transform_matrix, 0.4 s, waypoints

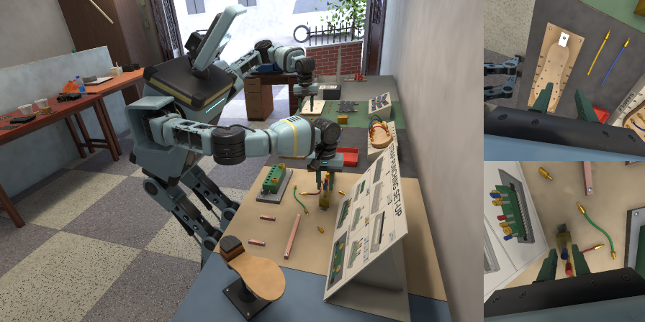R 632 -166 860, 1 1 -100, -100 0 -1, 28. L 474 348 953, 0 1 -100, 99 13 0, 43. Base. Camera 732 -1025 1443, -37 80 -47, 93 36 -12
right matrix: -0.004 -1.000 0.008 0.632 -1.000 0.004 0.007 -0.166 -0.007 -0.008 -1.000 0.860; gripper: 0.028
left matrix: -0.128 0.992 0.004 0.474 0.992 0.128 0.006 0.348 0.006 0.005 -1.000 0.953; gripper: 0.043
base: 0.000 0.000 0.000

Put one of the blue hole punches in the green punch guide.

right matrix: -0.003 -1.000 0.008 0.631 -1.000 0.003 0.007 -0.166 -0.007 -0.008 -1.000 0.858; gripper: 0.009
left matrix: -0.126 0.992 0.006 0.474 0.992 0.126 0.007 0.348 0.006 0.006 -1.000 0.953
